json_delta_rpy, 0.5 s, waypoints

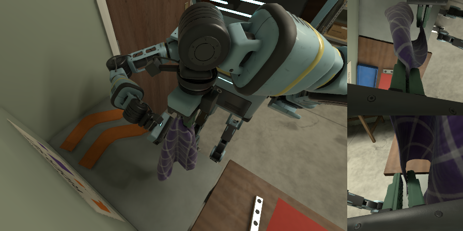R 434 -10 1044, -18 88 -44, 98 21 1, 9. L 482 30 1282, 0 1 -100, -100 -2 0, 2. Base. Camera 694 129 1617, -48 -34 -81, -59 81 2

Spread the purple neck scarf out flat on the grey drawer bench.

{"right": {"position": {"x": -7.8, "y": -31.5, "z": 12.0}, "rotation": {"roll": -7.2, "pitch": 0.4, "yaw": -1.0}, "grip": 0.00}, "left": {"position": {"x": -9.8, "y": 18.5, "z": -2.0}, "rotation": {"roll": 0.0, "pitch": 0.0, "yaw": -0.1}, "grip": 0.00}, "base": {"forward": -0.1, "left": -0.2, "turn_left": 0.0}}
